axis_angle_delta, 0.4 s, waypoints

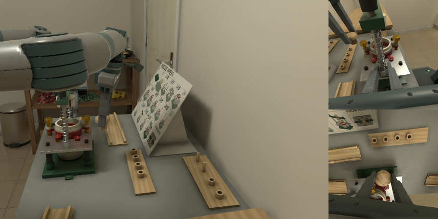R 575 -47 960, -16 4 -99, -25 -97 0, 46. L 461 94 916, -1 -83 -56, -100 1 0, 24. Base. Camera 536 -932 1326, 25 90 -35, 97 -25 4

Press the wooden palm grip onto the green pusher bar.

right position: -7.0 2.8 15.2; rotation: -0.38 0.90 0.19 0.3; gripper: 3.2
left position: 0.0 0.0 0.0; rotation: 0.16 -0.99 0.02 0.1; gripper: 1.4
base: 0.0 0.0 0.0
